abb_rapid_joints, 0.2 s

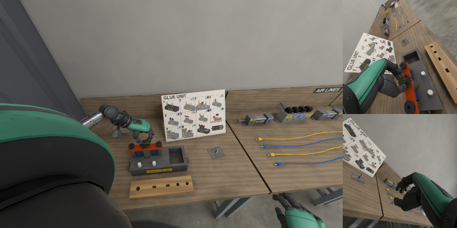R joints 20 74 -79 131 -66 -54 109, 365 -168 184, 70 11 -71, 65 31 69, 19, tips 15 30 124, 24 64 125, 6 64 125, -10 40 66, -22 39 59. L joints -41 48 35 124 76 -64 -33, 309 366 187, -2 0 -100, -81 59 2, 18, tips 15 -28 124, 24 -61 125, 6 -61 125, -10 -43 56, -21 -42 51. Torso joints 418. Base. Head 34 40. Camera 73 48 667, 63 44 -64, 56 -83 0
T_ROB_R: MoveAbsJ [19.7,74.0,-79.3,131.2,-65.6,-54.2,108.7], vmax, fine, tool0;
T_ROB_R: g_MoveTo 19.4;
T_ROB_R: Set_thumb [15.0,29.6,124.2];
T_ROB_R: Set_index [23.9,63.8,124.9];
T_ROB_R: Set_middle [6.5,64.1,125.3];
T_ROB_R: Set_ring [-9.8,40.1,66.2];
T_ROB_R: Set_little [-21.5,39.4,59.2];
T_ROB_L: MoveAbsJ [-41.4,48.0,34.6,124.5,76.2,-64.5,-32.9], vmax, fine, tool0;
T_ROB_L: g_MoveTo 17.8;
T_ROB_L: Set_thumb [14.8,-27.9,124.4];
T_ROB_L: Set_index [24.2,-60.8,125.1];
T_ROB_L: Set_middle [6.0,-60.5,125.2];
T_ROB_L: Set_ring [-9.9,-42.6,55.7];
T_ROB_L: Set_little [-21.4,-41.6,51.0];
Set_torso [417.6];
Set_base [0.0,0.0,0.0];
Set_head [34.4,39.6];

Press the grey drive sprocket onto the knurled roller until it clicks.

T_ROB_R: g_MoveTo 19.8;
T_ROB_R: Set_ring [-9.9,40.0,65.9];
T_ROB_R: Set_little [-21.5,38.9,59.2];
T_ROB_L: MoveAbsJ [-41.4,48.0,34.2,124.2,76.1,-64.2,-33.1], vmax, fine, tool0;
T_ROB_L: g_MoveTo 3.0;
T_ROB_L: Set_thumb [14.8,-42.8,120.4];
T_ROB_L: Set_index [22.9,-54.6,123.3];
T_ROB_L: Set_middle [5.6,-53.4,122.0];
T_ROB_L: Set_ring [-10.2,-42.7,55.6];
T_ROB_L: Set_little [-21.0,-41.5,51.1];
Set_base [0.0,0.1,0.0];
Set_head [34.3,39.6];
